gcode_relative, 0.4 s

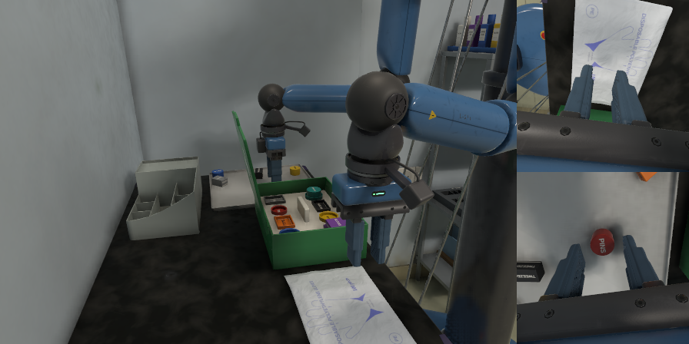R 402 -243 49, 0 0 -100, 1 100 0, 47. L 367 282 122, 0 0 -100, 100 -2 0, 26. Base. Camera 581 717 432, -13 -93 -35, -99 16 -5

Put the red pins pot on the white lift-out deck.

T1 G91 G1 X0.0 Y-0.8 Z-20.3
